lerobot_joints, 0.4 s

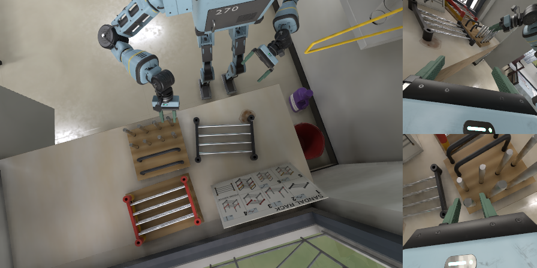R joints 20 61 -15 127 34 -79 53, 440 -393 147, 55 -13 -82, -23 -97 0, 44. L joints -14 21 -18 131 -116 39 -35, 286 52 113, 50 -83 -24, -74 -56 37, 110. Torso joints 490. Base. Camera 708 -294 1190, -16 3 -99, 22 97 -1
{"right_j1.pos": 19.5, "right_j2.pos": 60.8, "right_j3.pos": -15.0, "right_j4.pos": 126.6, "right_j5.pos": 34.2, "right_j6.pos": -78.9, "right_j7.pos": 52.8, "right_grip.pos": 40, "left_j1.pos": -13.9, "left_j2.pos": 20.6, "left_j3.pos": -17.9, "left_j4.pos": 131.3, "left_j5.pos": -115.6, "left_j6.pos": 38.7, "left_j7.pos": -34.7, "left_grip.pos": 100, "t1.pos": 489.8, "forward.pos": 0.0, "left.pos": 0.0, "turn_left.pos": 0.0}

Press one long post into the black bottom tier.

{"right_j1.pos": 20.6, "right_j2.pos": 58.9, "right_j3.pos": -16.8, "right_j4.pos": 123.5, "right_j5.pos": 32.6, "right_j6.pos": -77.2, "right_j7.pos": 51.3, "right_grip.pos": 40, "left_j1.pos": -13.9, "left_j2.pos": 20.6, "left_j3.pos": -17.9, "left_j4.pos": 131.3, "left_j5.pos": -115.5, "left_j6.pos": 38.6, "left_j7.pos": -34.7, "left_grip.pos": 100, "t1.pos": 489.9, "forward.pos": -0.1, "left.pos": 0.0, "turn_left.pos": 0.0}
